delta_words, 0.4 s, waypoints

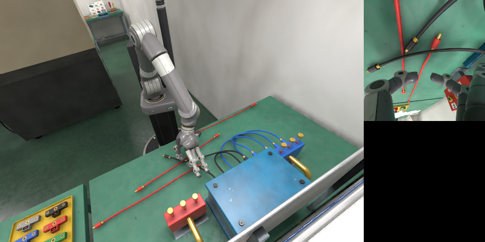R -78 742 454, -18 89 -43, 68 -20 -70, 26, tips 0 -25 157, 30 122 159, 0 24 160, -30 124 157. Base. Camera 811, -9 70 71, 99 12 0

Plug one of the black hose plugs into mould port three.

R left 37 down 7 away 29 tipaway 3 cw 24 tipleft 3 close 1t500500500i500503497m500500500r500500501 B500500500
